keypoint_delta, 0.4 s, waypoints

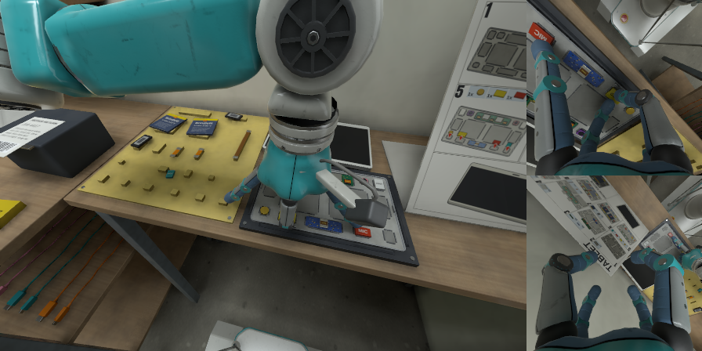R 259 -123 234, 27 96 4, -94 26 23, 60, tips 0 -37 123, 36 0 123, 0 36 123, -36 0 123. L 36 237 160, 1 100 0, -23 0 -97, 4, tips 0 9 122, 90 0 114, 0 -8 122, -88 0 115. Base. Head 13 46. Camera 258, 0 72 70, 100 0 0

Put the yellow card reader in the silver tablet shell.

R500500500496501501504499499t500500500i500500500m500500500r500500500 L500500500498500492502500508t500504501i506500495m500495501r492500493 E499499
